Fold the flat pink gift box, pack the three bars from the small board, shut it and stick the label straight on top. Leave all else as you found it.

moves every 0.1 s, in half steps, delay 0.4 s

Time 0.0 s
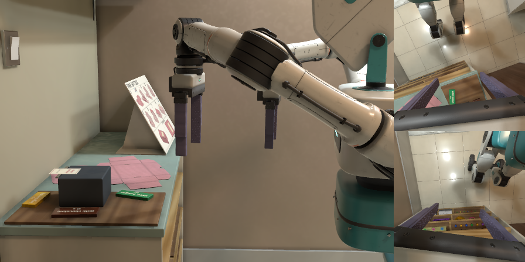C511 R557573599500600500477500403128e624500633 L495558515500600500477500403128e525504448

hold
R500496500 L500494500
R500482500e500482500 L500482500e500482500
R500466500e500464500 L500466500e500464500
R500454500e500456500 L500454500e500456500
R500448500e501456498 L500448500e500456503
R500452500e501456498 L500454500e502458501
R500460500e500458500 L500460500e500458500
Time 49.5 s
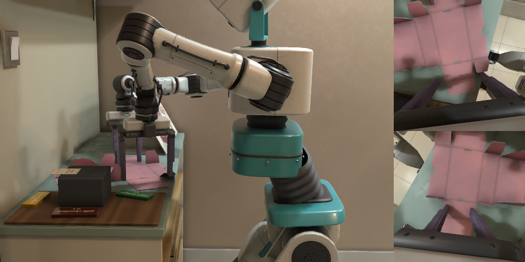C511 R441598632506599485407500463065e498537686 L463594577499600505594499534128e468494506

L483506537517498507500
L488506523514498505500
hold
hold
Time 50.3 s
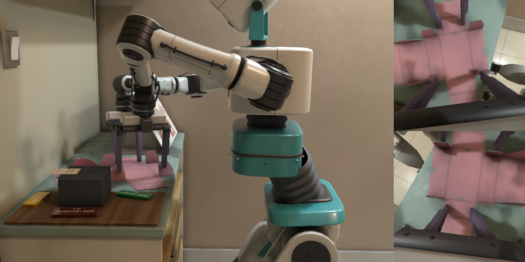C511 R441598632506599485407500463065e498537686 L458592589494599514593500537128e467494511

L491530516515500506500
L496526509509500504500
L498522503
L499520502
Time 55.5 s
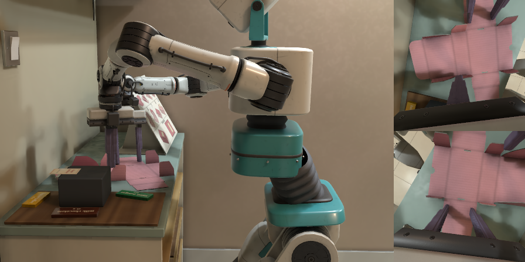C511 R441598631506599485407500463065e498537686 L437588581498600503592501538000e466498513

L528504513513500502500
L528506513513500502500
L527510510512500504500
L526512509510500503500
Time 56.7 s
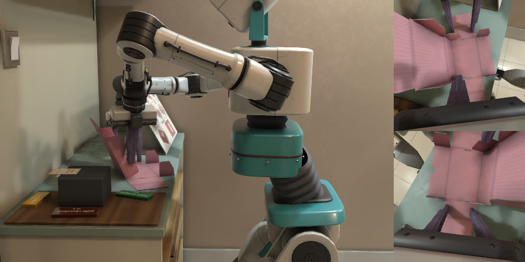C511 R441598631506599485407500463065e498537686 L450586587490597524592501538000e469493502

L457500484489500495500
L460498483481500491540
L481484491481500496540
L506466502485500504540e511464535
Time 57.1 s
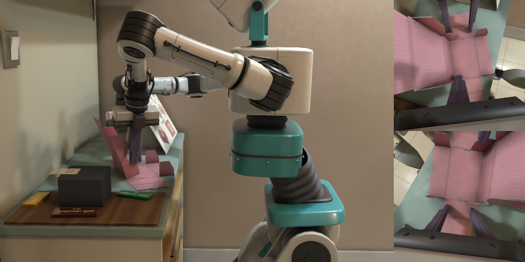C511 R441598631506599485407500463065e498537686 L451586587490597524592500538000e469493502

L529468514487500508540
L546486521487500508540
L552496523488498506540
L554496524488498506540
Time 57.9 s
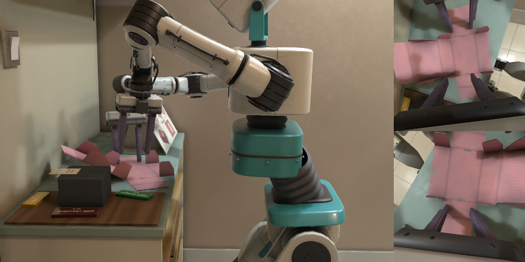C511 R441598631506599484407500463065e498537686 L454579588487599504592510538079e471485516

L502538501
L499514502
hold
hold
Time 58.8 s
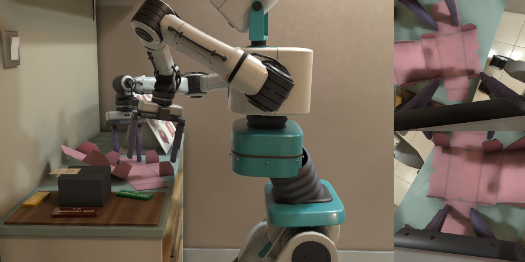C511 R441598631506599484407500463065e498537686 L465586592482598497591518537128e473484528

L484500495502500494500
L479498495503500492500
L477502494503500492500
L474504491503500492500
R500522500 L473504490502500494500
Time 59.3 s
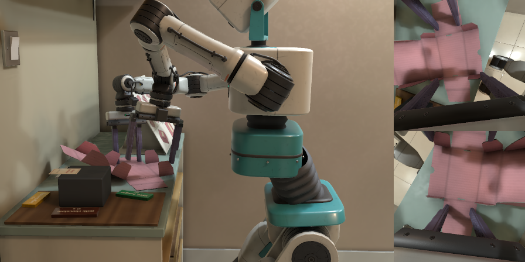C511 R441598631506599484407500464065e498537686 L463586592484599497591516537128e472485527

L479510492503500490500
L486516495504500488493
L494516498505500494500
L503516500507500497477
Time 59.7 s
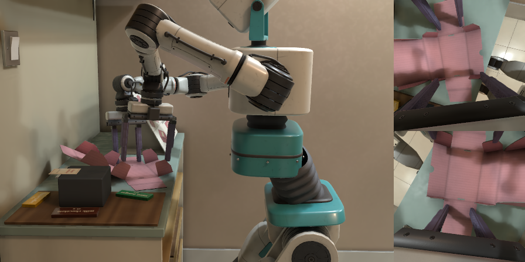C511 R441598631506599484407500464065e498537686 L460585591491600501592508538128e470488522

L504516498510500500500e500498480
L502518497512500501467
L501520496513498502500
L499522494515500503478
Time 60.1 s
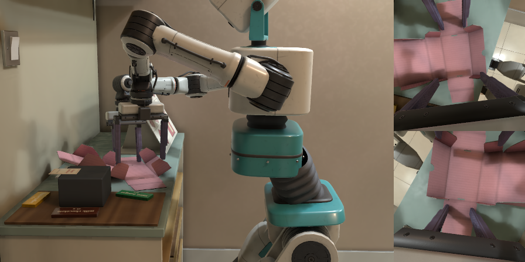C511 R441598631506599484407500464065e497537686 L457585590497600504593501538128e468492518

L499524494515500506500
L500522497514500505477
L502526497506500502500
L501526498500500500478
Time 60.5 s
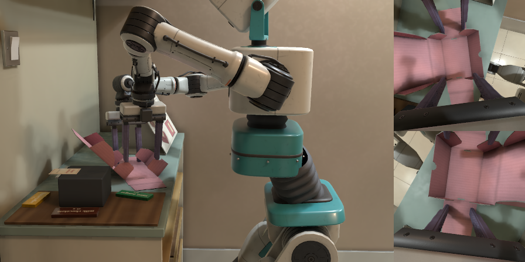C511 R441598631506599484407500464065e497537686 L458585591494599512593501538085e469490512

L502530497
L503528500497502500489
L504526498
hold
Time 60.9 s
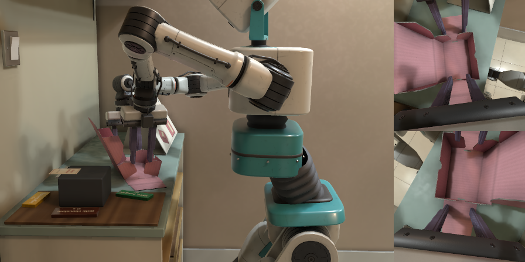C511 R441598631506599484407500464065e498537686 L457586590490596525592500538041e469490506

hold
R500508497498498499540
R498498496498498499540
R498492496490498497540 L500520497
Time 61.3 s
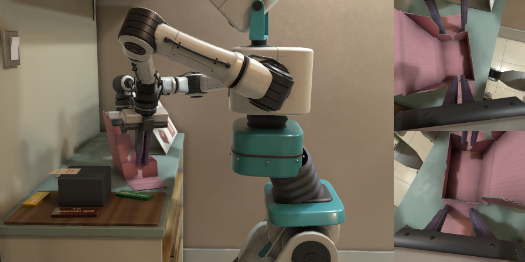C511 R441598631506599484407500464065e497537686 L458588591489596525592500538010e469491506

R500490497482498494540
R500496497480500493537
R500502493481500491500
R503502490486500495500
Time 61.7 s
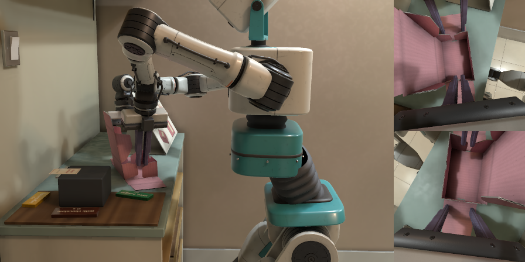C511 R441598631506599484407500464070e497537686 L458588591490596525593500538010e469491506

R504502488492500497500
R506504482491500496500
R508504471486500495500
R511504468485500494500
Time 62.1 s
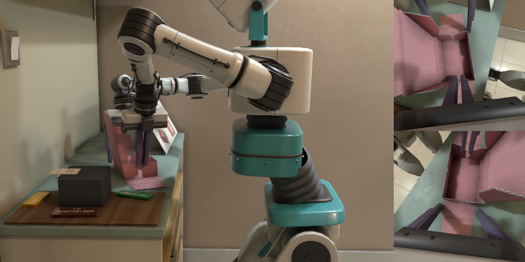C511 R441597630511595471407500464121e499538687 L458588591490596525593500538010e469491506

R511504471486500495500
R505504484492500497500
hold
hold
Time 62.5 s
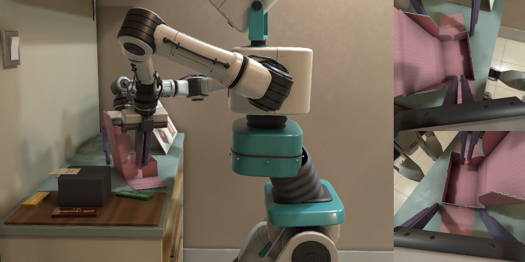C511 R442597627514593465407500464128e499540687 L458588591490596525593500538010e469491506

R500502500500500500472
hold
hold
hold
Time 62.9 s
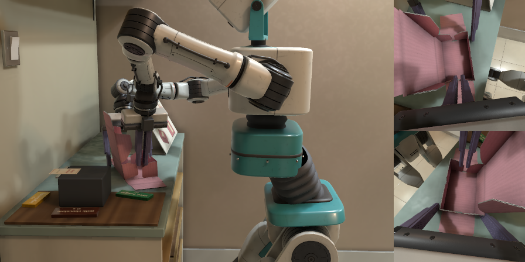C511 R444597622516589458407500464128e499542686 L458588591490596525593500538010e469491506

hold
hold
R497504500498500499495
hold
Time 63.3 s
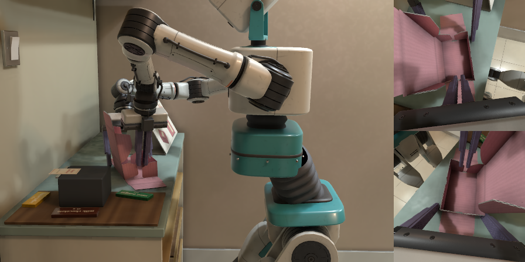C511 R444597622516589458407499464125e499542686 L458588591490596525593500538010e469491506

R497504500500500500500
L500520497498500499500
hold
hold
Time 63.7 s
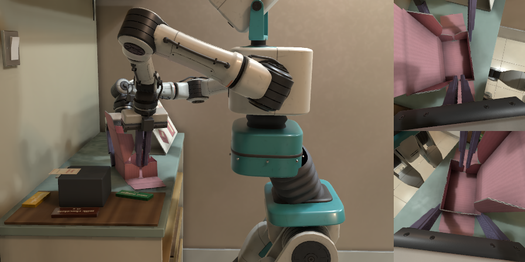C511 R444597622516589458407500464103e499542686 L458588591490596525593500538009e469491506

L500500497
L501476496497500500540
R499506502 L506440495497500500540
R502508501 L509408491497500500540
L511398488498500499540
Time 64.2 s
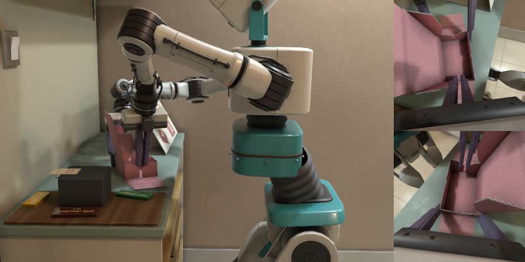C511 R444597622517589458407500464103e499542686 L458588591490596525593499538010e469492506

R502508501 L511398488497502498525e528456478
L507398490e529458484
L502400494e524466490
L476412502497500498500e514480505
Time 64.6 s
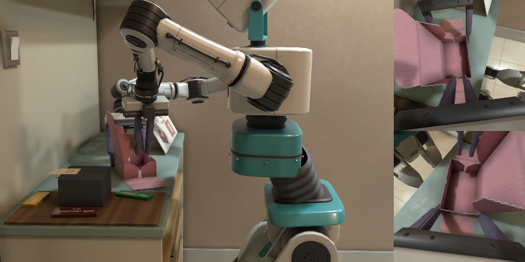C511 R444597622516589457407499464103e499542686 L459577589490597523593500538031e472486503

L447430511
L424462524496502499500
L416496528
L440536521498500499500
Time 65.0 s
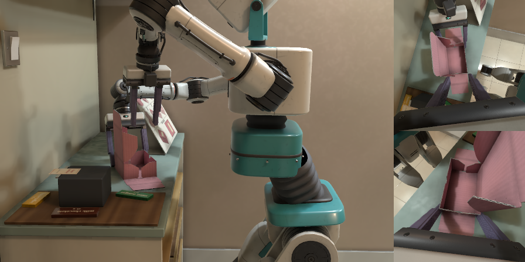C511 R444598622517589458407500464103e499542686 L460554587491597522593500537056e477478499

L471562509
L490564503
L497550500
L500528500
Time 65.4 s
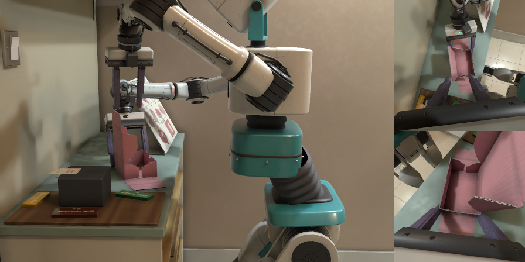C511 R444598622517589458407500464103e499542686 L448544590492598520593500536056e475479507

hold
hold
hold
hold
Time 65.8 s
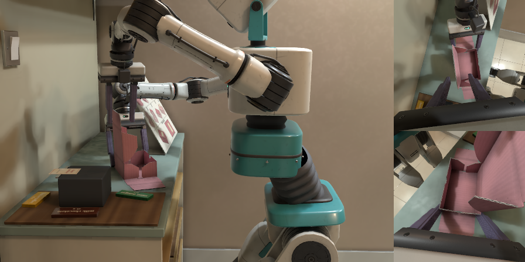C511 R444598622517589458407500464103e499542686 L442557592493598519593500536056e472485509

L500500500
L502498501
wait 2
L500500500
hold
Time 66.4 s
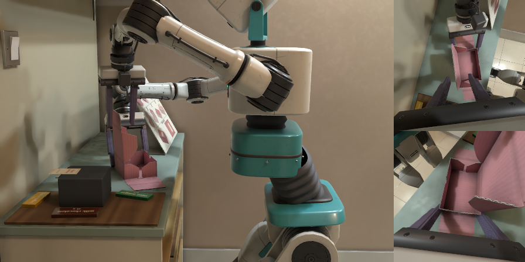C511 R444598622517589458407500464103e499542686 L442558592493598519593500537056e472485509

L500500500500500500460
L500500500500500500460
L498500499500500500460
hold
hold
L500502500500500500461
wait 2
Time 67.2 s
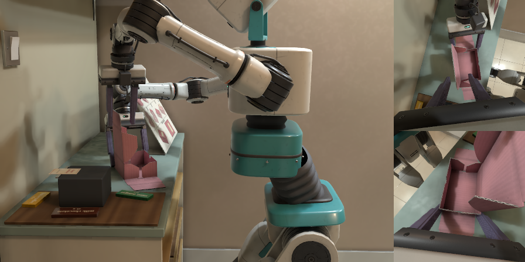C511 R444598622517589458407500464103e499542686 L442557592493598519593500537050e472485509

L496502499499500502500
L473506490498500506500
L448512480495500511500e499500502
L434528475494498515500e498502503
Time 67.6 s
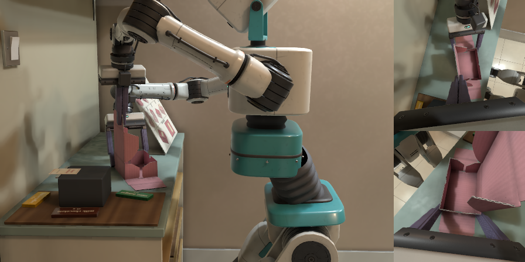C511 R444598622517589458407500464103e499542686 L442557592493598520593500536001e472485508

L432544475493498520500
L438560477492500521500
L448574480491500523500
L463584486492498521500
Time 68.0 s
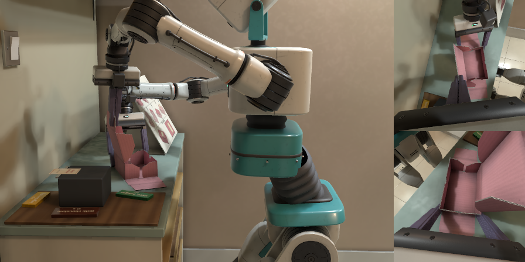C511 R444598622516589458407500464103e499542686 L435559589487598517593506536001e472485508

L476590492492498521500
L493590500493500520500
L505574504495500514500
L503512502501500496500
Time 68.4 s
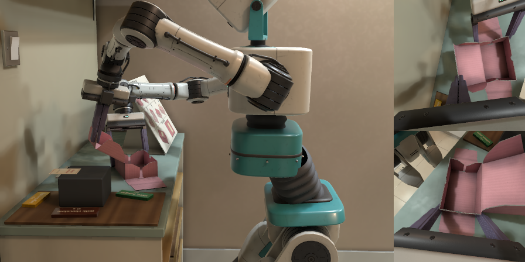C511 R444598622517589458407500463103e499542686 L422572584471595511591523535001e470487510

L498460499508500479500
L497438500510500473500
L506430505511500471500
L517438507510500475500
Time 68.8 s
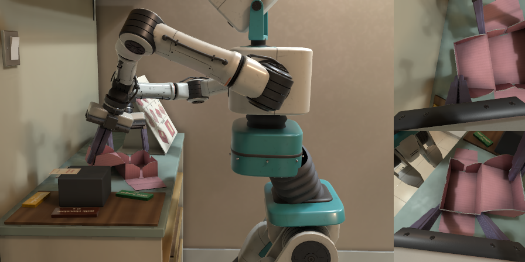C511 R445598622517589458407500463103e499542686 L421586584461592507587535535003e468491515

L521448508510500480539
L514470508505500486500
hold
L500500500500498500500
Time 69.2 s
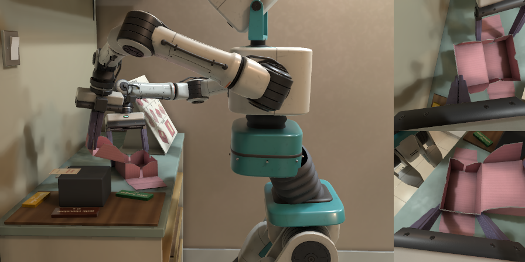C511 R444598622517589458407500464103e499542686 L422573584481597515593513536001e468492509

L500500500
hold
hold
hold
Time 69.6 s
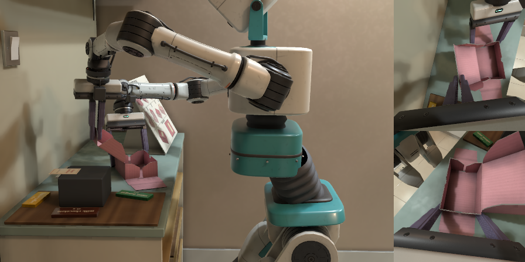C511 R444598622517589458407500464103e499542686 L424568585489598518593504536020e468492508

L500472500497516500500e506486505
L506444499494532501460
L524446500494538501500
L547468500493538500500
L561486497493536500500
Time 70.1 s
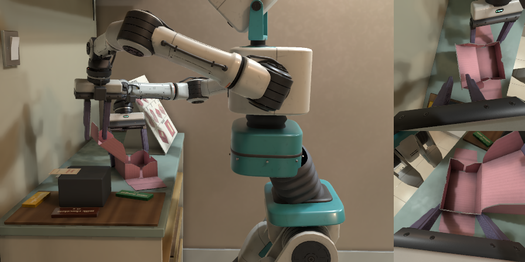C511 R444598622517589458407500464103e499542686 L424567585488598517594505535040e468492508

L567498499494536498500
R501504498 L570504499494538498500
R502504494 L572506500494538498500
R503504492 L572504500494536498500
